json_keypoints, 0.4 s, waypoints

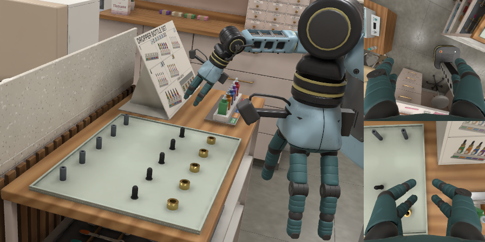R 389 -481 983, 40 -16 -90, -37 -93 0, 29, tips 19 -23 131, 19 23 131, -19 22 131, -19 -23 131. L 357 403 1162, 0 0 -100, 0 -100 0, 112, tips 19 66 131, 19 -66 131, -19 -66 131, -19 66 131. Base. Camera 564 903 1459, -10 -92 -38, -99 6 10
{"right": {"points": [340.8, -461.2, 1091.2, 398.4, -457.7, 983.1, 380.4, -503.4, 983.2], "thumb": [18.6, -22.8, 130.8], "index": [18.6, 22.5, 131.3], "middle": [-18.6, 22.4, 131.1], "ring": [-18.6, -22.6, 131.3]}, "left": {"points": [357.5, 402.9, 1282.1, 357.4, 337.3, 1162.0, 357.3, 469.0, 1162.3], "thumb": [18.6, 66.1, 131.0], "index": [18.6, -66.1, 131.0], "middle": [-18.6, -66.1, 131.0], "ring": [-18.6, 66.1, 131.0]}, "base": [0.0, 0.0, 0.000]}

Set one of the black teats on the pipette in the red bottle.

{"right": {"points": [398.1, -412.7, 1047.0, 445.6, -408.4, 934.1, 424.5, -452.8, 934.3], "thumb": [18.6, -22.1, 130.8], "index": [18.6, 22.6, 131.2], "middle": [-18.6, 22.6, 131.9], "ring": [-18.6, -22.5, 131.4]}, "left": {"points": [358.2, 403.3, 1281.8, 357.9, 337.6, 1161.8, 357.8, 469.3, 1161.9]}, "base": [0.0, 0.1, 0.000]}
